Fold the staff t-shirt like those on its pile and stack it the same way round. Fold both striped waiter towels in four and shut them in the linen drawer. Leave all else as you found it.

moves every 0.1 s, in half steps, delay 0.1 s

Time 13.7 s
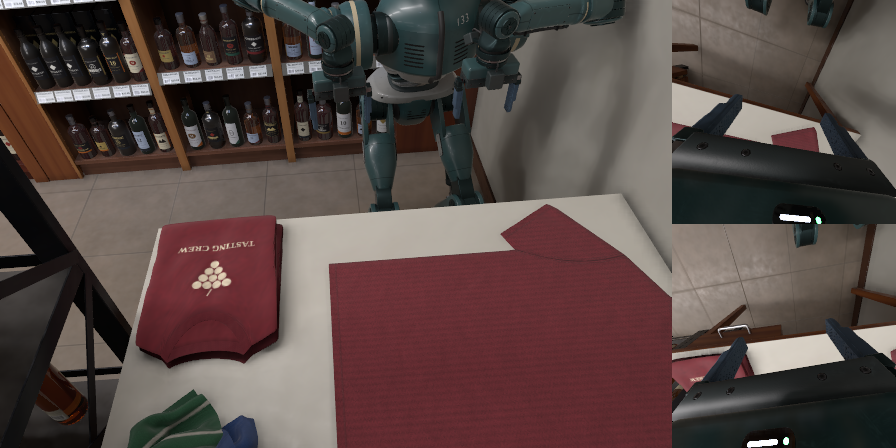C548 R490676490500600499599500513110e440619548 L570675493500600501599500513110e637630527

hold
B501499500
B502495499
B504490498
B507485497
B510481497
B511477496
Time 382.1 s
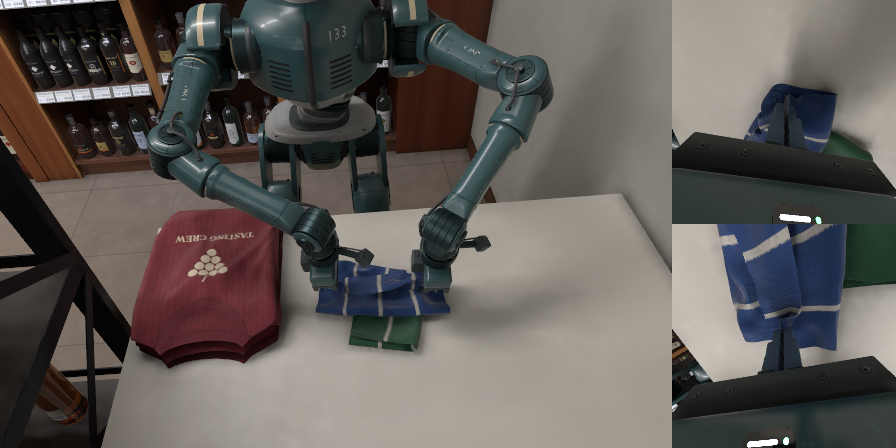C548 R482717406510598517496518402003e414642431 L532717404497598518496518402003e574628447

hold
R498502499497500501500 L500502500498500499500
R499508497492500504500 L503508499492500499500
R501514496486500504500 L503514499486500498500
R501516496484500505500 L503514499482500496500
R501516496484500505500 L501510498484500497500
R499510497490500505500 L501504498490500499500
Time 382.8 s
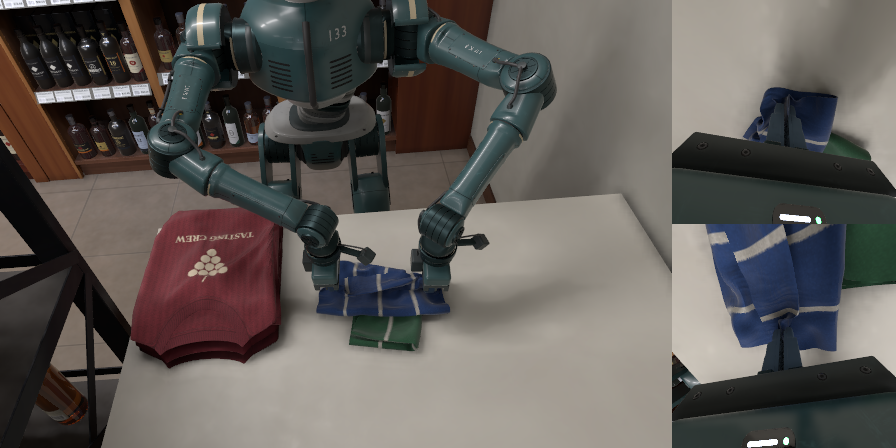C548 R483720405507599508495508400003e414641430 L533719403499600507496507400003e576627449

R499502497
hold
R500502500
hold
L501504498
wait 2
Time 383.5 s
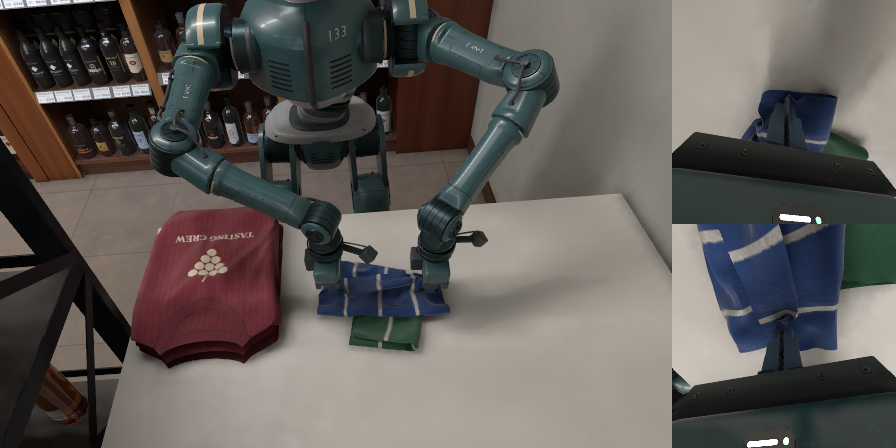C548 R483720405505600505495505400003e415640430 L533720403500600505496505400003e577627449

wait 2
R497502497 L499502497
R494502494 L500502494
R491504489 L501504490
R490504486 L502504488
R488504484 L502502488
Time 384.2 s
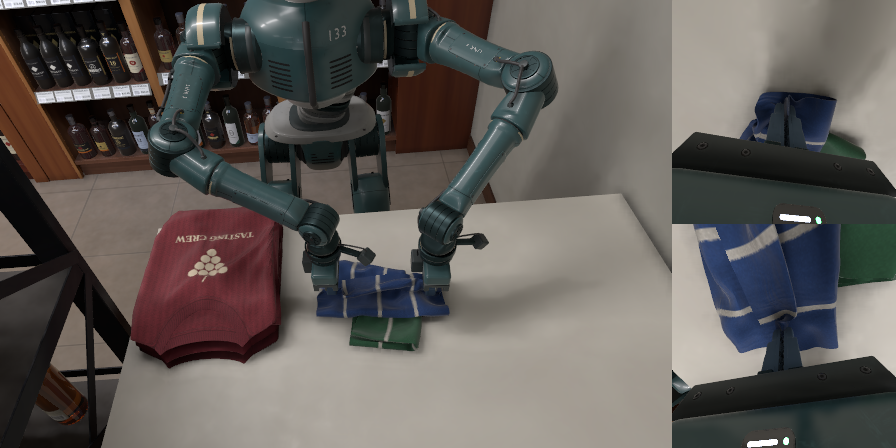C548 R481720403505600505495505400003e414641430 L533720401500600505496505400003e576627449

R486504483 L502502488
R486504485 L502504486
R486504485 L502504486
R486504483500500500500 L502504488
R486504483 L504504489
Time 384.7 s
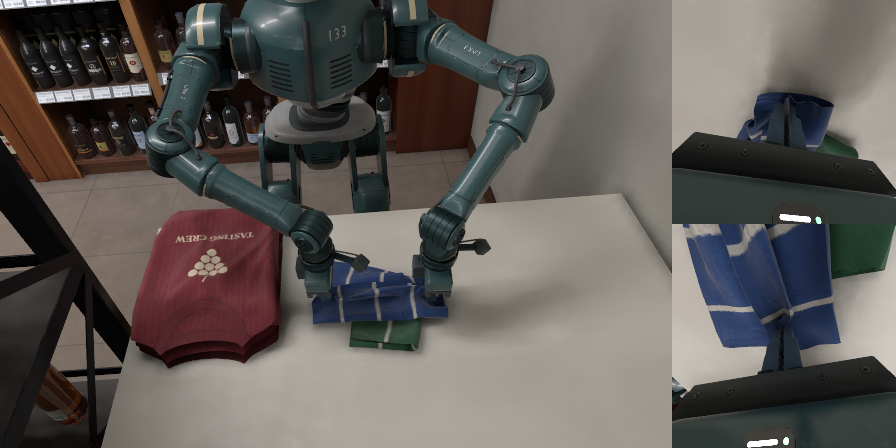C548 R478720399505600505495505400003e413641431 L533720398499600505496505400003e574628448

R490506486 L503504490
R490506491 L503502490
hold
hold
hold
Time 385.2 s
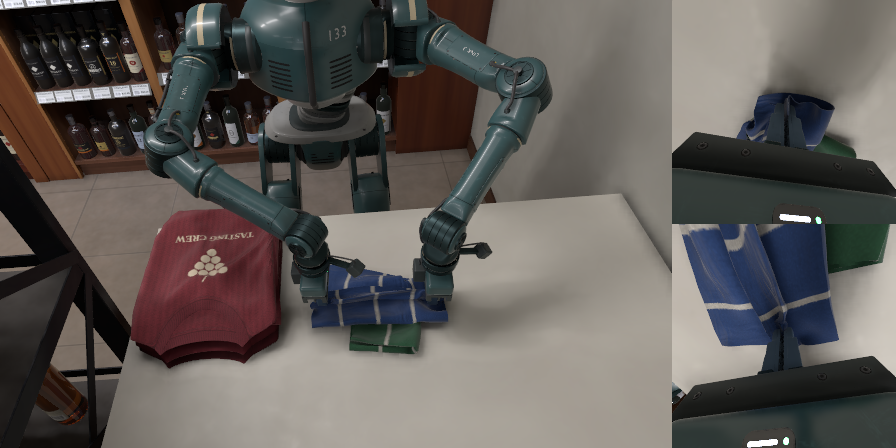C548 R477720398506600505495505400003e412641431 L533720397499600505496505400003e573629447

hold
R496506501499500502540 L503504503499500497540
R496506507497500501540 L502504507499500497540
R496506513497500501540 L503502511498500499540
R499502516496500501500 L500500513497500501540
R499502516 L500500515496500501540
R499502516497500501500 L500500515496500499532
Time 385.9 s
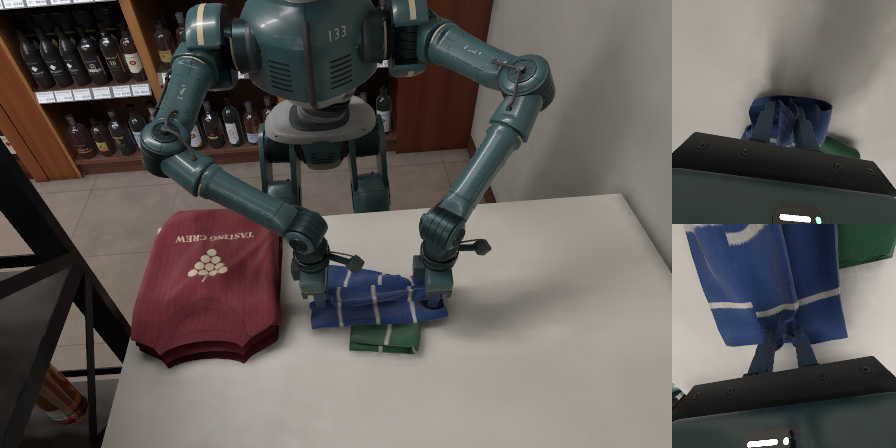C548 R476721401505600502495503400035e410640431 L534720399500600503496503400035e576628449

R501504517496500501500 L500500515496500499500
R500504519496500501497 L499502516
R500502521 L499502516498500499500
R500502519497500501500 L500502515498500499500e513502511
R500504515 L501502511496500499500e515510511
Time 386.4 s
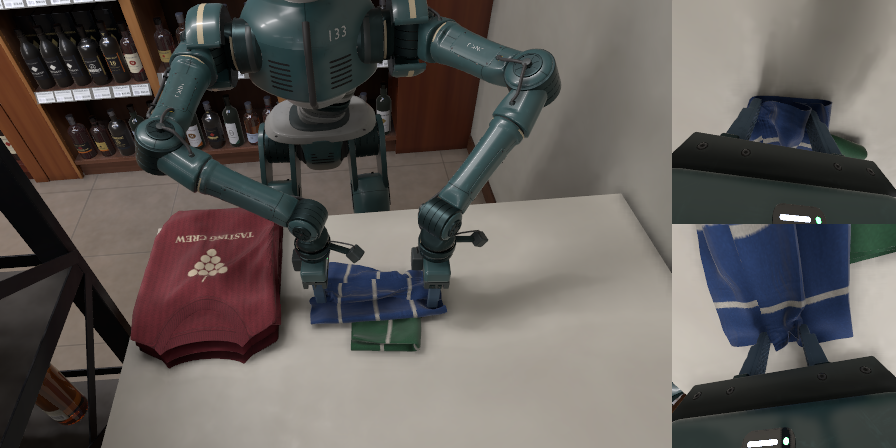C548 R476721406505600498495499400042e408639431 L533720404501600499495499400062e578627451

R500502513 L501502509e512514508
R500502506500500500500 L501502504e505506504
hold
R500502500500500500503
hold
